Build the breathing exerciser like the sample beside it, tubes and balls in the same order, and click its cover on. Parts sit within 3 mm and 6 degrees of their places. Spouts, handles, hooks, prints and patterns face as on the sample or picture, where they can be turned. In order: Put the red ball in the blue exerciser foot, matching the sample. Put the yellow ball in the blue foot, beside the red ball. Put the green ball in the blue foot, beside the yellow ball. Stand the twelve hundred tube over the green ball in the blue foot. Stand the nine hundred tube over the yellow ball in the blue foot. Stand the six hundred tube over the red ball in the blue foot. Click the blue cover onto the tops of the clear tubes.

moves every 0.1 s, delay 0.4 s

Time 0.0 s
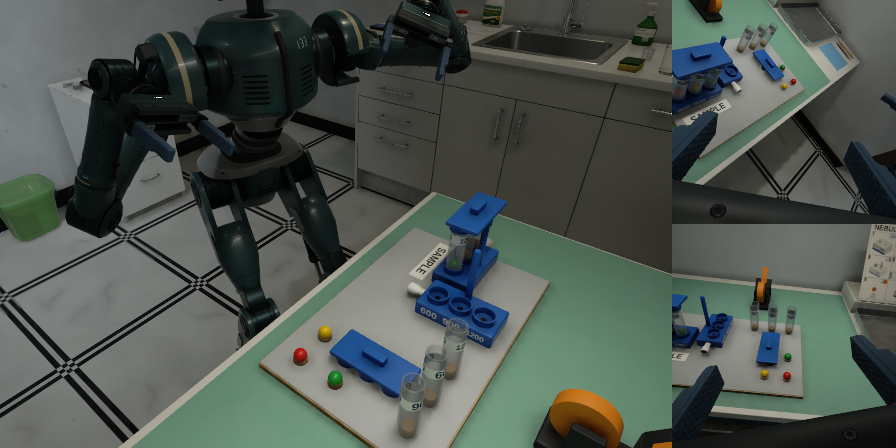C533 R449572408575534443451470418110e376622445 L535561481477552418407464504110e577579577

hold
R500498500 L500498500
R500492500e500492500 L500492500e500492500
R500484500e500484501 L500484500e500483501
R500477500e500477499 L500477500e500477499
R500475500e499475496 L500475500e501478496
R500475500e499475496 L500475500e501479496
R500477500e500478499 L500477500e500479499
R500479500e500479501 L500479500e500479500
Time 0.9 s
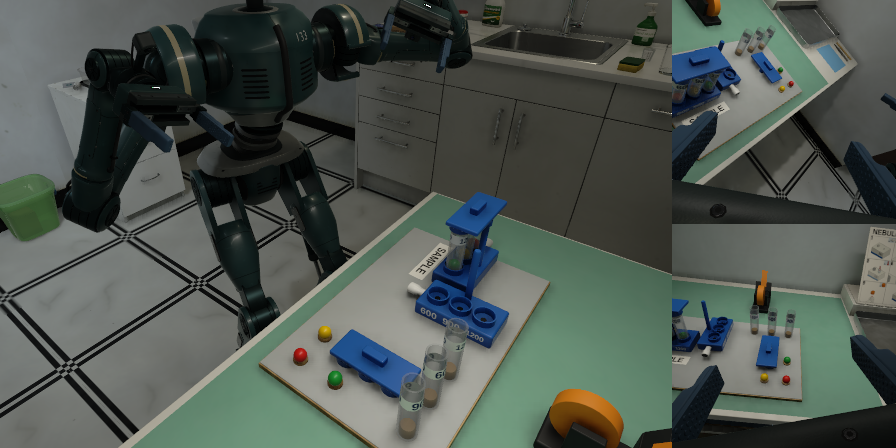C533 R449567408575534443451470418110e376618445 L535556481477552418407464504110e577575577

R500479500e500480501 L500479500e500479501
R500479500e500479501 L500479500e500478501
R500479500e500479501 L500479500e500478501
R500482500e501482503 L500482500e499479503
R500488500e501488506 L500488500e499483505
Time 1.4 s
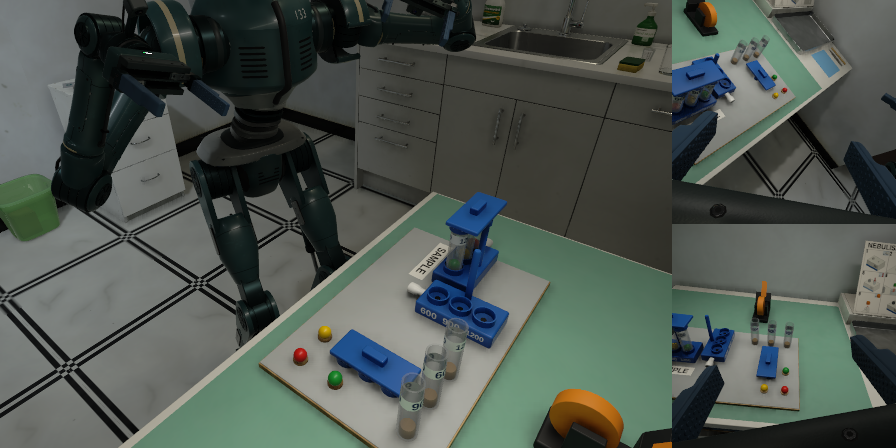C533 R449555408575534443451470418110e376605443 L535544481477552418407464504110e577564576

Le499493504
L500500500
hold
hold
hold
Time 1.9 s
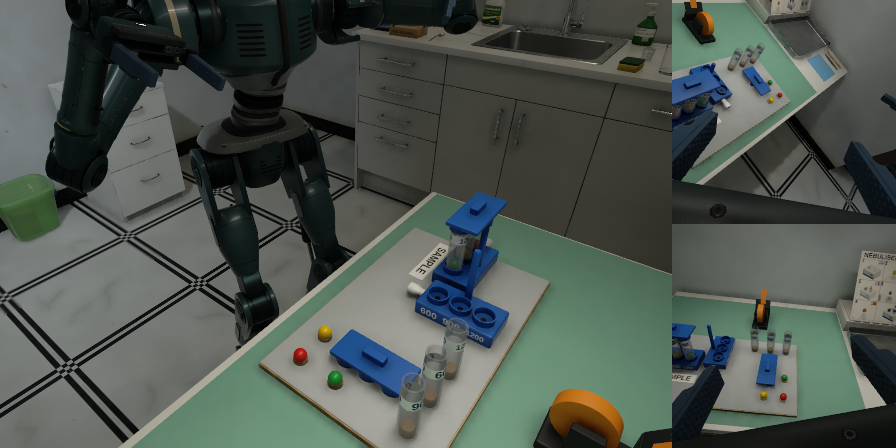C533 R449546408575534443451470418110e376596445 L535535481477552418407464504110e577553577

B503500503
B513498515
B529496532
B543494546
B549494552
B545495549
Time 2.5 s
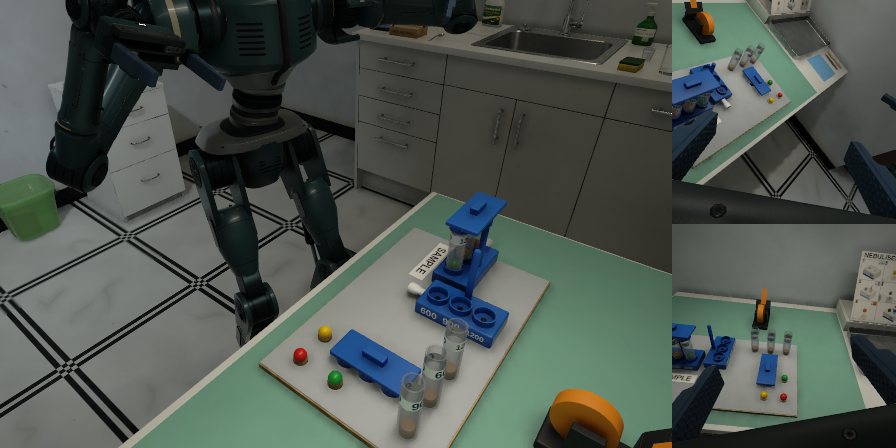C533 R449546408575534443452470418110e376596445 L535535481477552418407464504110e577553577

B535496538
B519498521
hold
hold
hold
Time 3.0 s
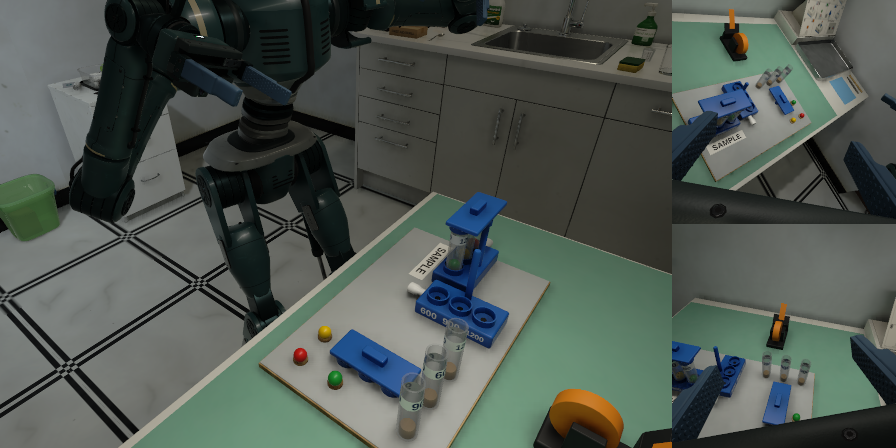C533 R479547391583534455465470411110e401595417 L553535477490552415407464489110e579553579

hold
hold
hold
R500506498500500500460
R500515496501500501460
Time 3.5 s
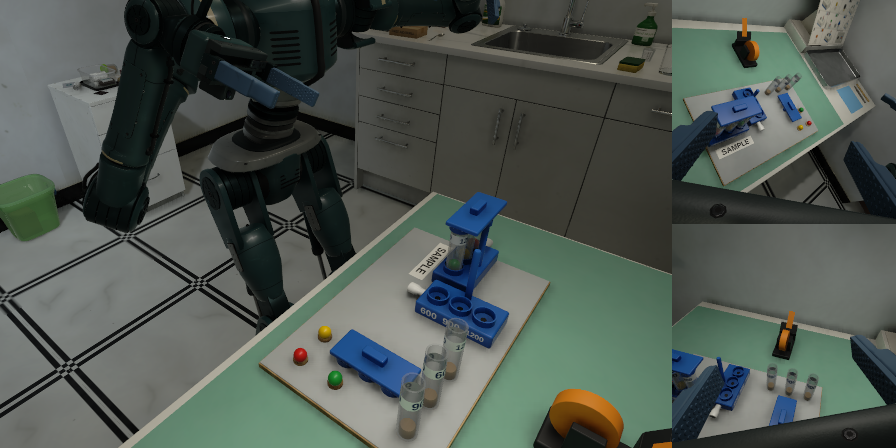C533 R486546389584534458468469410110e408595411 L557535477493552415408464486110e580553579

R499527494502500502460
R499535493503499503460
R499543491505498505460
R500548490507498507462
R500552490508498509500
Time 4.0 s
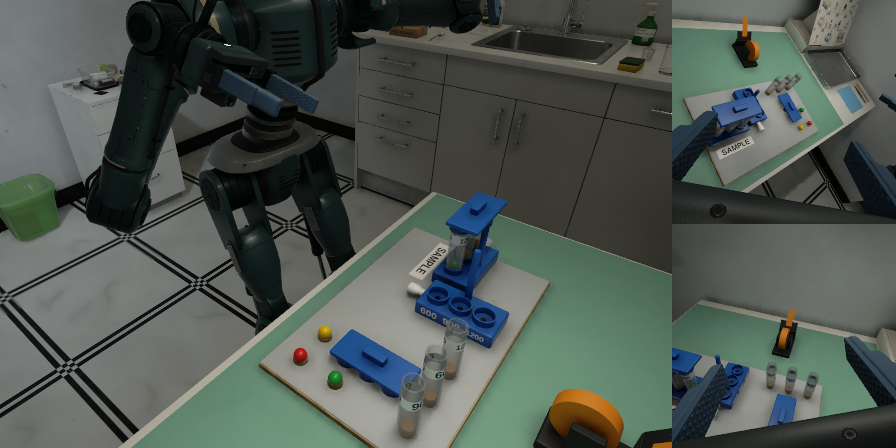C533 R486549388584535459468470410096e407598414 L557535477493552415408464486110e580553579

R499552490508498509500e494508518
R499551490508498509500
R499552490509498508500
R499552490509498508500
R499551490508498508500
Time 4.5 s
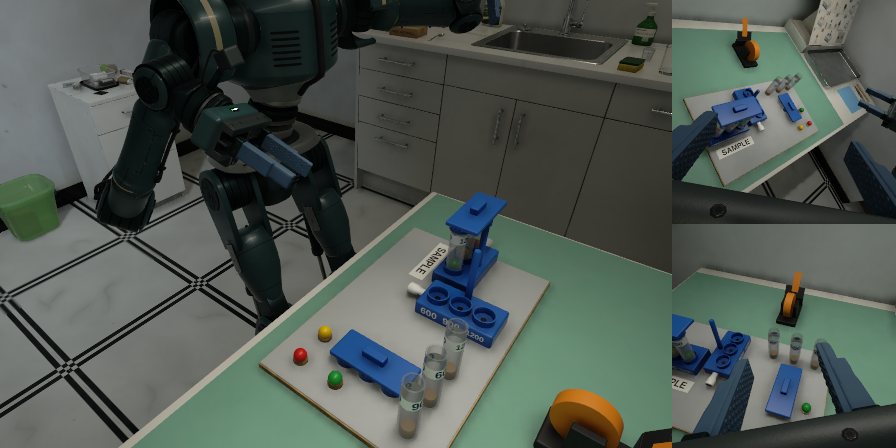C533 R486572383581547465474476406051e403606427 L557535477493552415408464486110e580553579

R500550490508498509500e501501501
R500551489508498509500e504501499
R500550490508498508500e505501497
R499549491507498508500e505501497
R499544493506498506500
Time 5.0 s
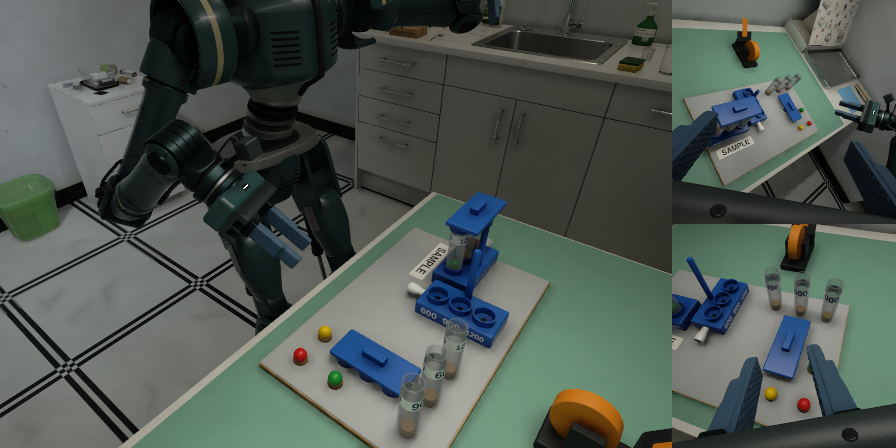C533 R486599378574563477480487403040e400608433 L557535477493552415408464486110e580553579

R500538494504499504500
R500528496
R500518498500500501500
R500509499
hold
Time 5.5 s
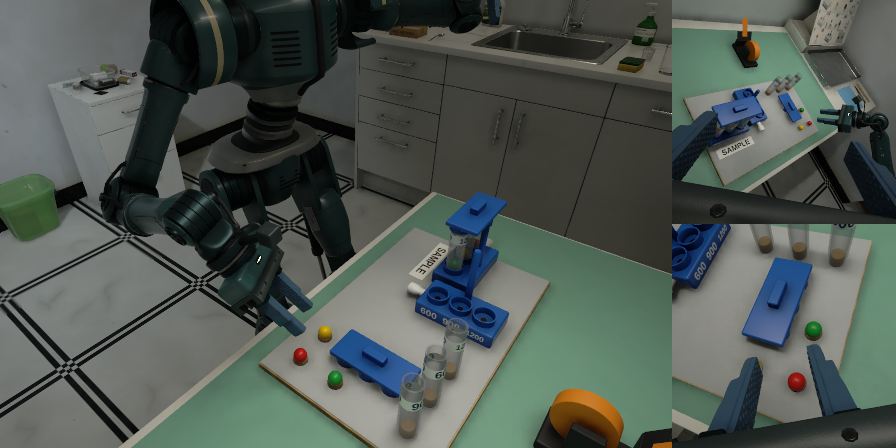C533 R486626373565575490486499401040e403608432 L557535477493552415408464486110e580553579

hold
hold
hold
R498504501
R497510502
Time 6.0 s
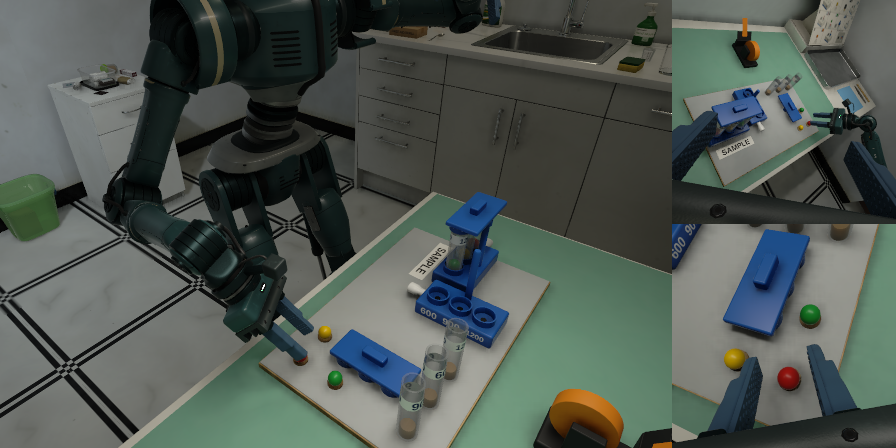C533 R486635372563577491486500401040e403609432 L557535477493552415408464486110e580553579

R498513502
R499513501
R500511500
R500509500
hold
hold
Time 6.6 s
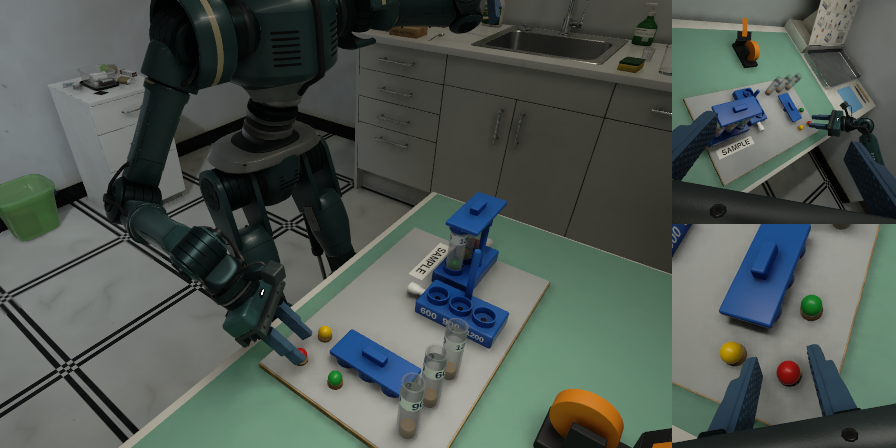C533 R485638372564577491486500401040e403610434 L557535477493552415408464486110e580553579

hold
R500500500500500500478
hold
hold
hold
hold
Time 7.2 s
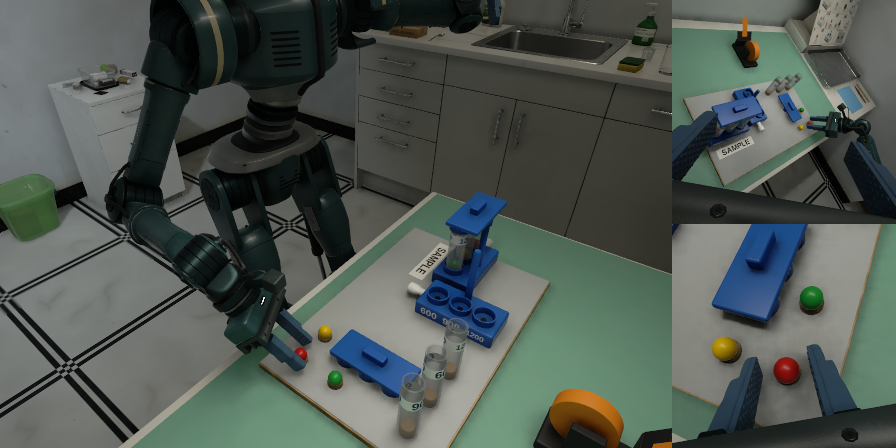C533 R485642373563577491486500401040e403610435 L557535477493552415408464486110e580553579

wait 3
R500492500e503501499
R502484501
R511479505
R521479509
R533484515
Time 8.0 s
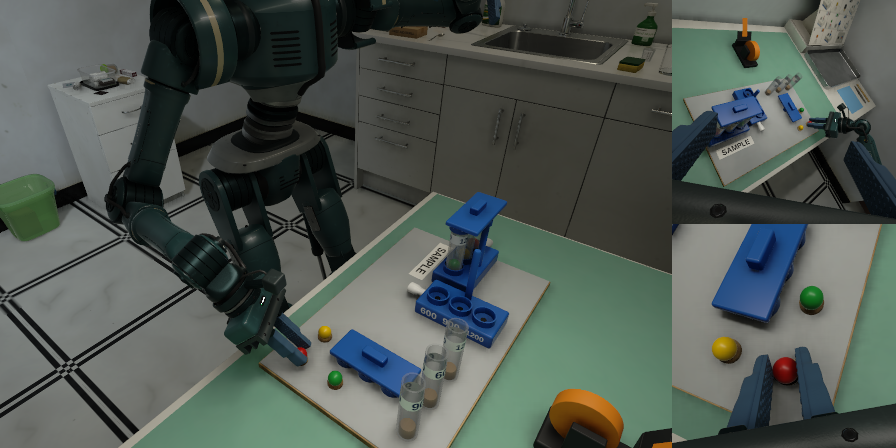C533 R485642373563577491486500401021e403610435 L557535477493552415408464486110e580553579

R543489520500500499500
R548492523e532509500
R550491524500500499500e537509501
R551491525e538506501
R550490524500499499500e538504501
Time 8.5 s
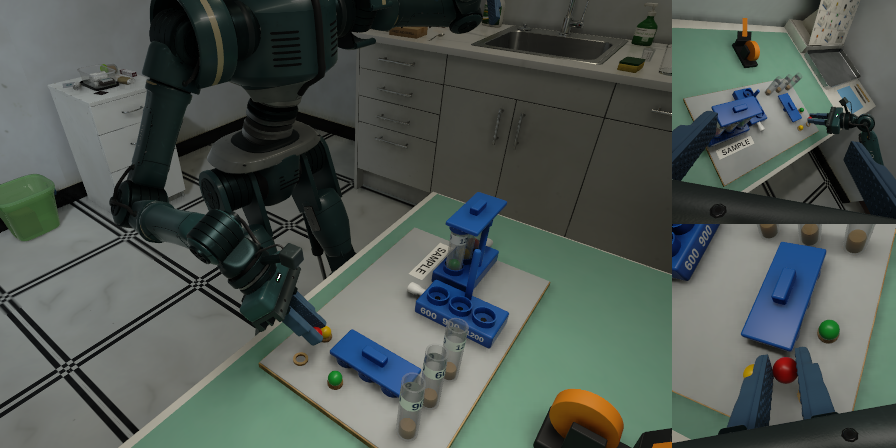C533 R493632376563577491486500401021e407611432 L557535477493552415408464486110e580553579

R550490524
R548492523500500499500
R545495522500500499500
R539500519
R529505513500500499500e522500508
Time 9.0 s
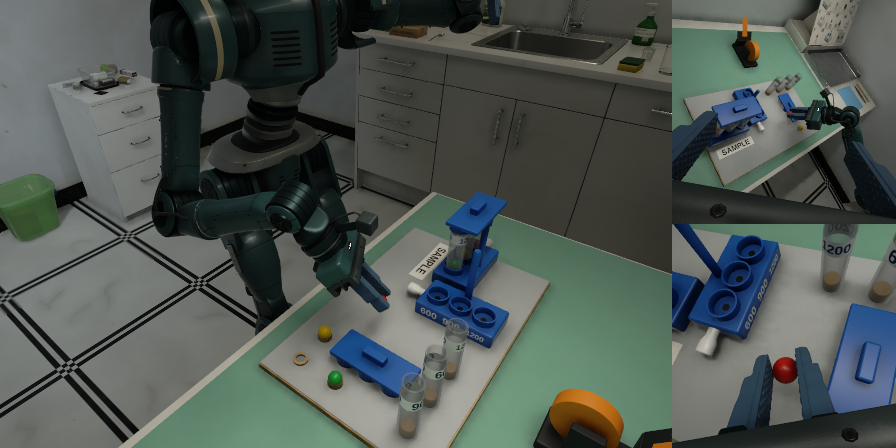C533 R520628389565576491486500401021e426614432 L557535477493552415408464486110e580553579

R518508508e513501508
R507506503e505501505
hold
R500501500
hold
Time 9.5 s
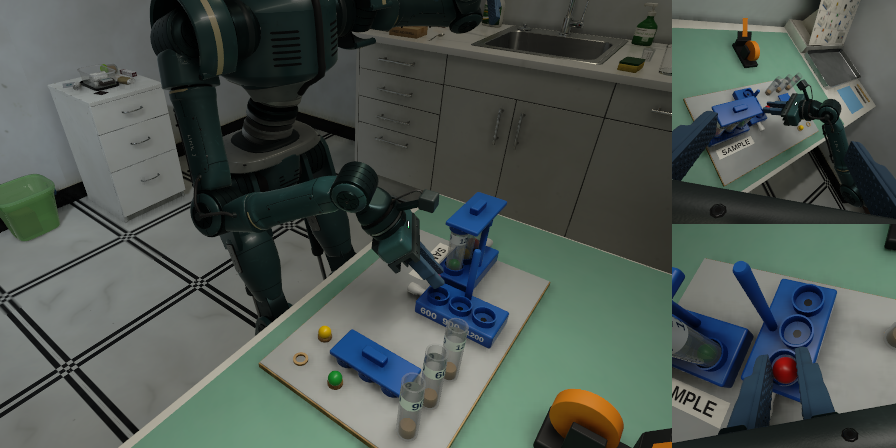C533 R540626399565575491486500401021e443614434 L557535477493552415408464486110e580553579

R500501500
R499505500
R499509500
R499510500
R500507500
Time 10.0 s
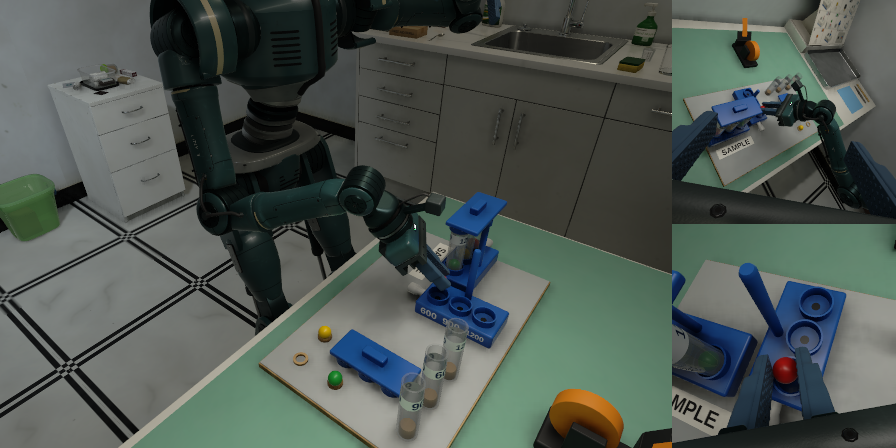C533 R543628400566575491486500401021e444614436 L557535477493552415408464486110e580553579

R500506500
R500505500500500500519
R500504500
hold
hold
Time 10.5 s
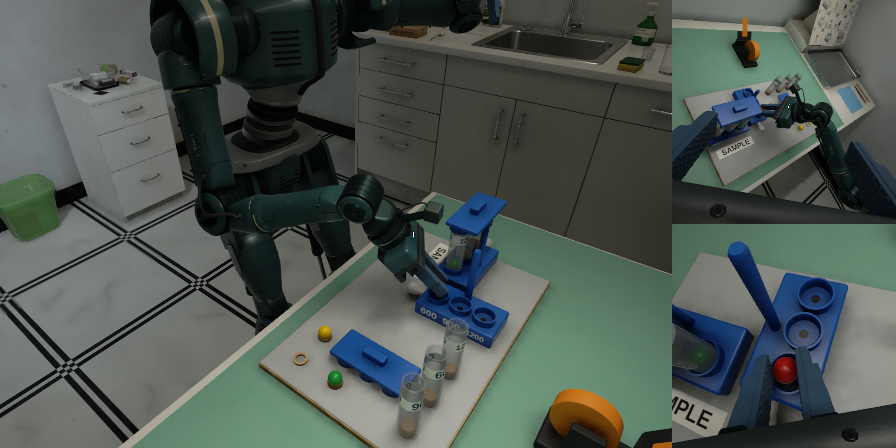C533 R543632400566575491486500401021e443615436 L557535477493552415408464486110e580553579

hold
hold
R499491500
R498483499
R491481497
R482485494
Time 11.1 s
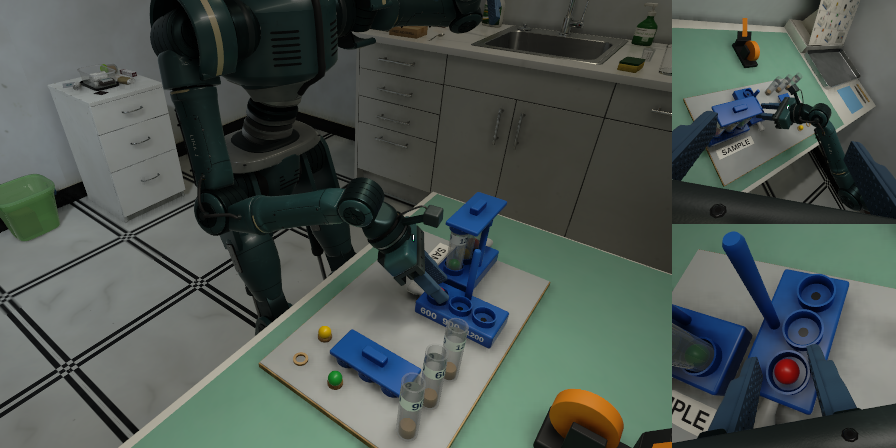C533 R543633400566575491486500401040e443615437 L557535477493552415408464486110e580553579

R469494490500500501500
R458502487e468503500
R451508486500500501500e461503503
R449509485500500501500e458500502
R447509483500500502500e457497501
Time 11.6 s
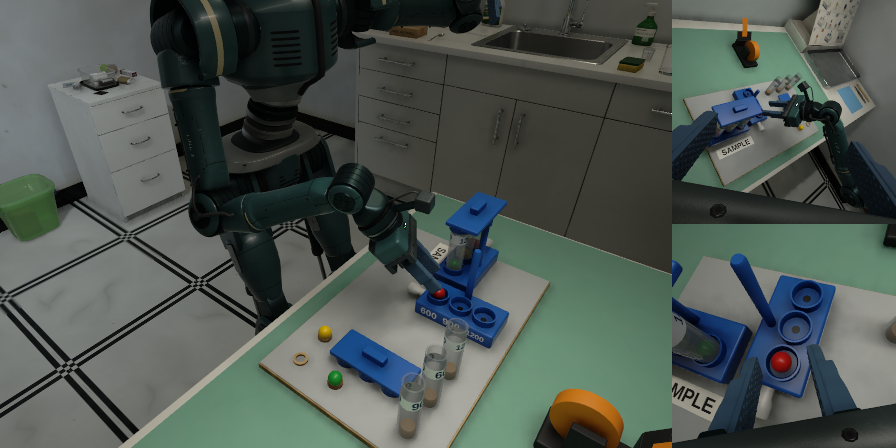C533 R538626398566575491486500401040e441614434 L557535477493552415408464486110e580553579

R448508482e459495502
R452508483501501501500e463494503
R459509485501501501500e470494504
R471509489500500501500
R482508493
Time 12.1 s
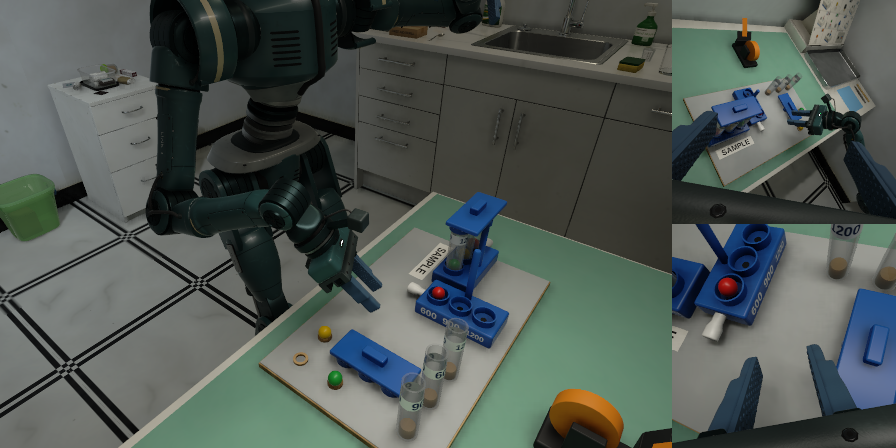C533 R511630390564577491486500401040e420615435 L557535477493552415408464486110e580553579

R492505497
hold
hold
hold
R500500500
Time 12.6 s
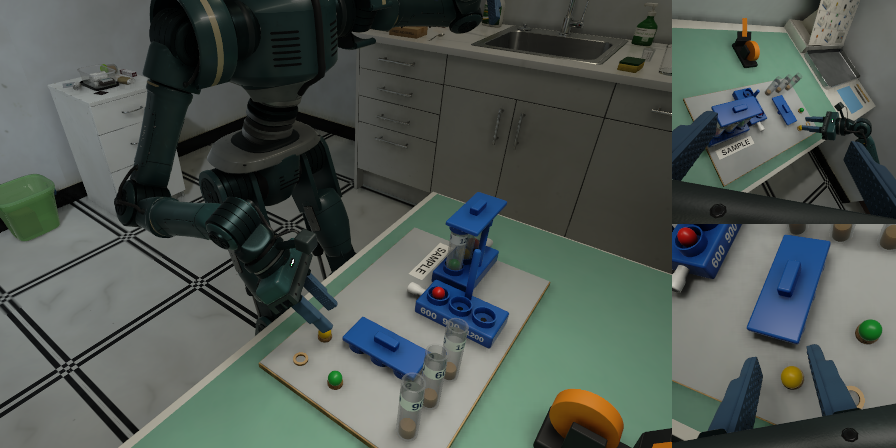C533 R494634384563577491486500401040e406612437 L557535477493552415408464486110e580553579

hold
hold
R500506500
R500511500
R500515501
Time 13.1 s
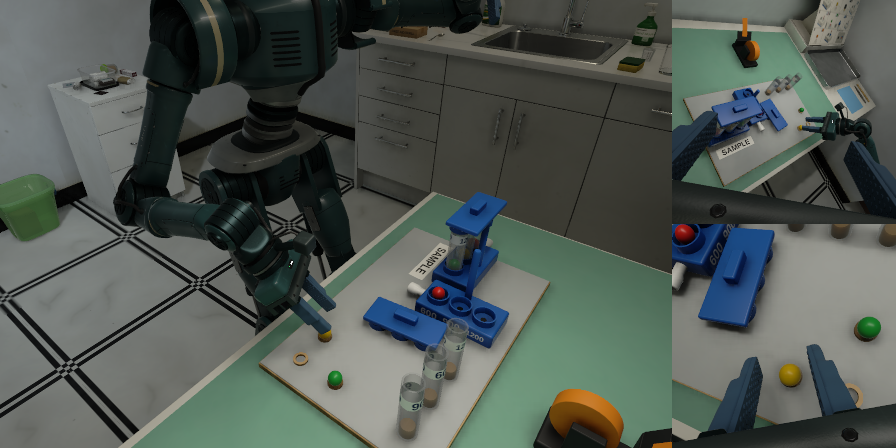C533 R494634384563577491486500401040e406612437 L557535477493552415408464486110e580553579

R499514500
R499512500
R500509500
R500505500
hold
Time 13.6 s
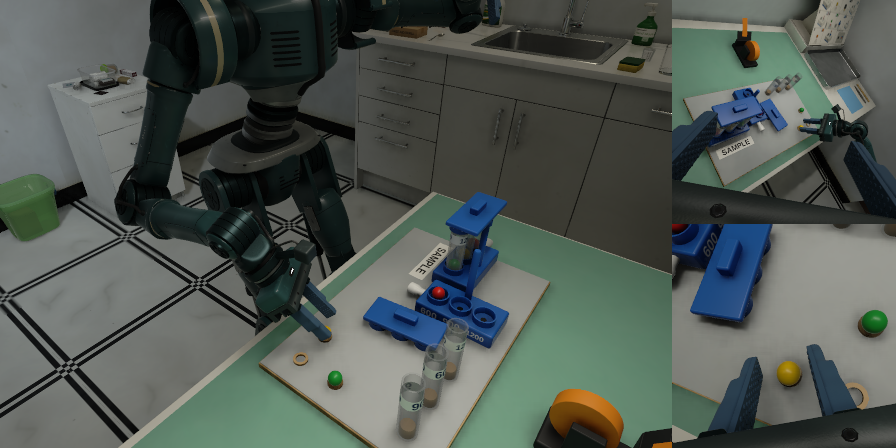C533 R494639384563577491486500401040e406612438 L557535477493552415408464486110e580553579

hold
R500500500500500500478
hold
hold
hold
hold
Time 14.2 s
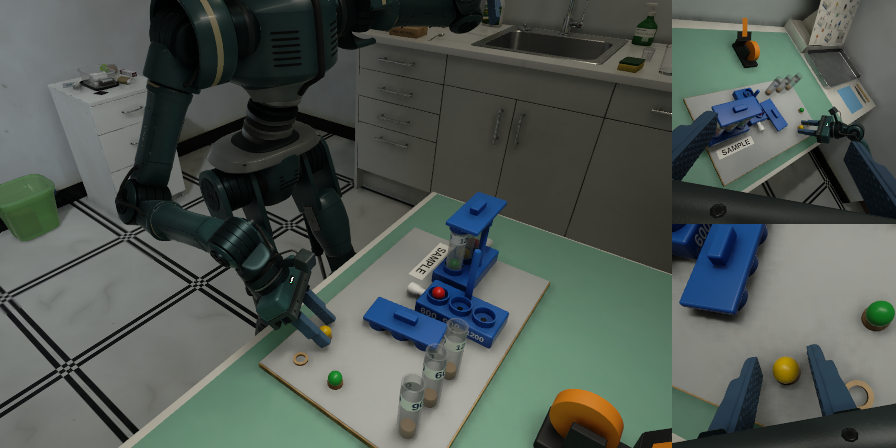C533 R494642384563577491486500401040e405613439 L557535477493552415408464486110e580553579

hold
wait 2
R501493500
R502485500
R508479501500498500500
R517479502500496500500e514500488
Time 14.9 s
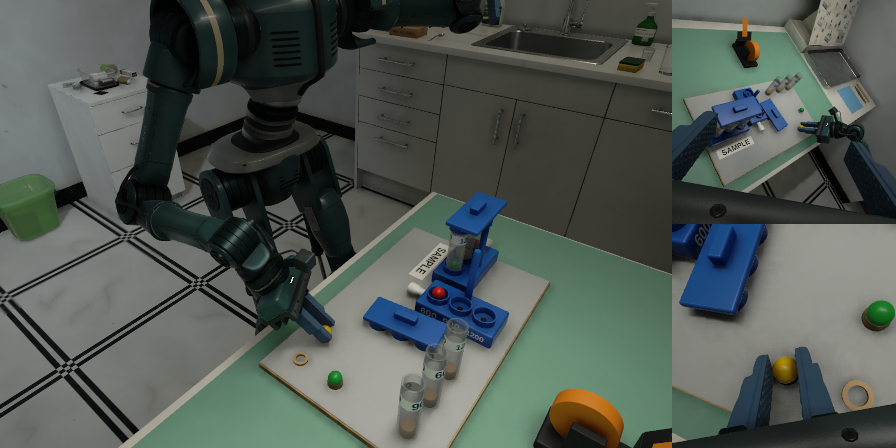C533 R494642384563577491486500401021e405613439 L557535477493552415408464486110e580553579

R531484504500493499500
R542491506500491499500
R548493507500489498500
R550493508500488498500
R551492508500488498500e544495485
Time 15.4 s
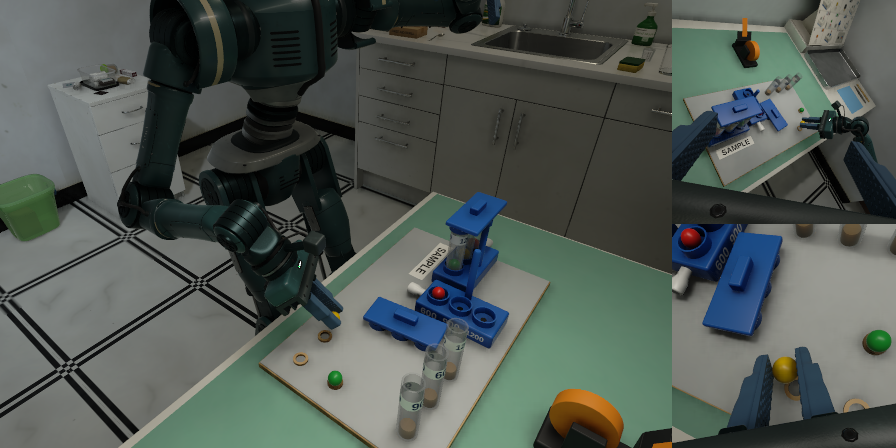C533 R499633385563577493490500401021e408612435 L557535477493552415408464486110e580553579

R551491509501488498500e546494487
R550491510500488498500e545491488
R548492509500488498500e543488489
R544494508500491499500
R538497507500493499500
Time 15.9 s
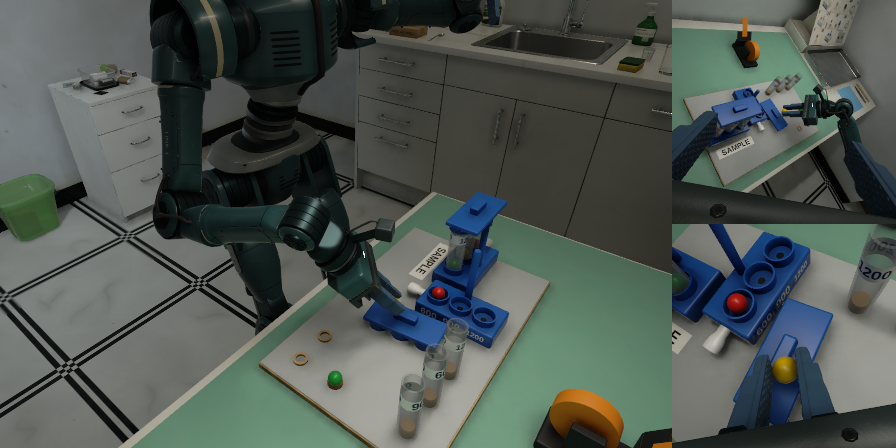C533 R525630389565575507510500401021e428611426 L557535477493552415408464486110e580553579

R527502505
R515505503
R507504502500500500500
hold
hold
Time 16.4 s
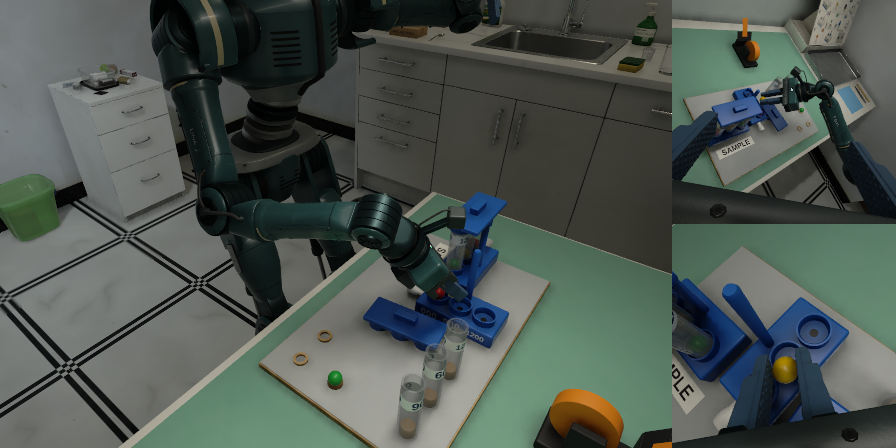C533 R548627393565574519528500404021e449605421 L557535477493552415408464486110e580553579

hold
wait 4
R500505500
R500509501
R500510502
R500507501
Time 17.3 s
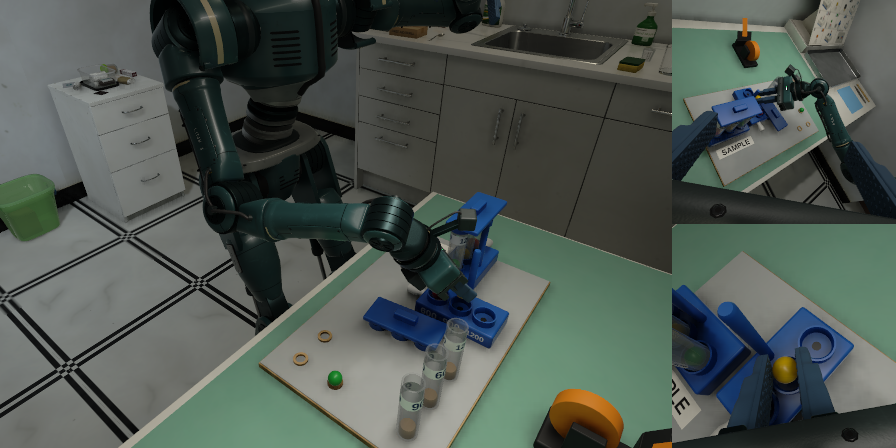C533 R551628394565574519528500404021e453604421 L557535477493552415408464486110e580553579

R500506500
R500505500500500500519
R500503500
hold
hold
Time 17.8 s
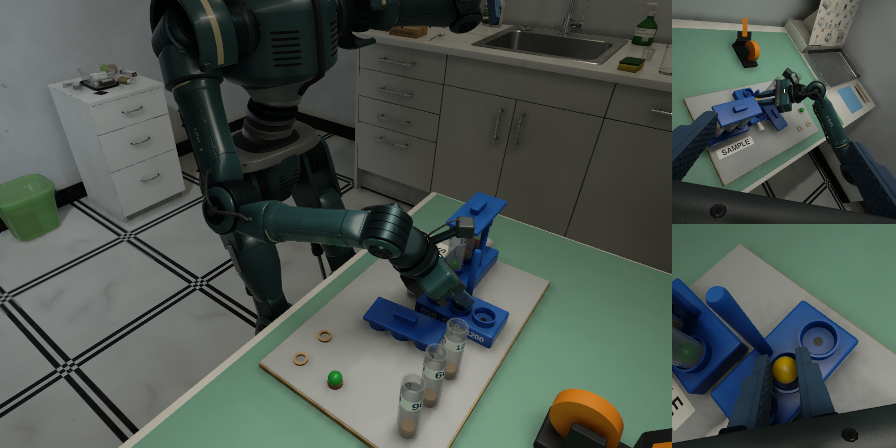C533 R551632394565574519528500404021e452605422 L557535477493552415408464486110e580553579

hold
hold
R500493500
R499485499
R493481496500503500500e497500498
R487482491500506500500e491503500
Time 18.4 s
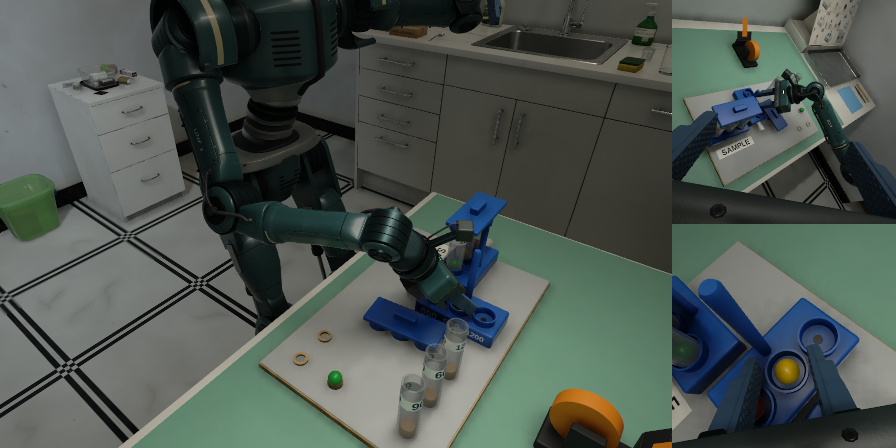C533 R551633394565574519528500404040e452605422 L557535477493552415408464486110e580553579

R478490486500511500500
R471498482500515500491
R468503480500517500500
R468503479500518500500
R468504479500518501500e478509510
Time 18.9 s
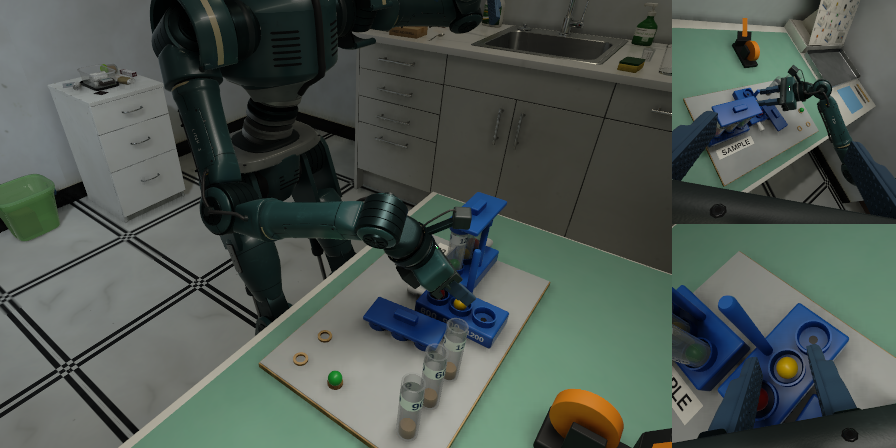C533 R549627393565574517525500403040e450605421 L557535477493552415408464486110e580553579

R468504479500518501500
R469504480500518501500
R468504479500518501500
R468504479500518500500
R468505480500518500500e485506512
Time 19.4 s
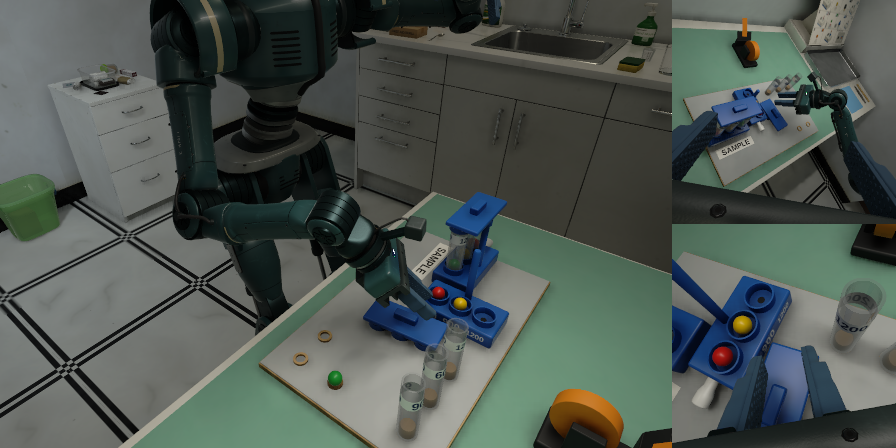C533 R532626382567574495493500400031e437610424 L557535477493552415408464486110e580553579

R468505480500518501500e488506513
R468506481500518501500
R468508481500516501500
R470509482500513500500
R478509486500508500500
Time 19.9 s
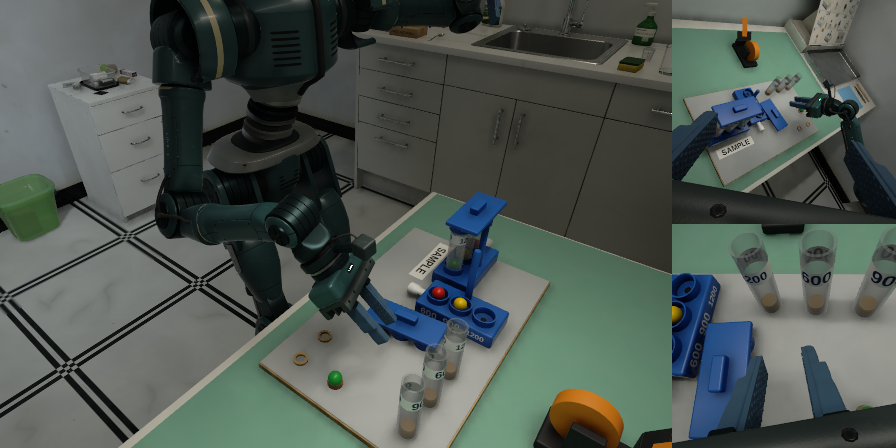C533 R515628371561575474461500408031e426613430 L557535477493552415408464486110e580553579

R487510492500504500500
R494506496
hold
R500500500
hold
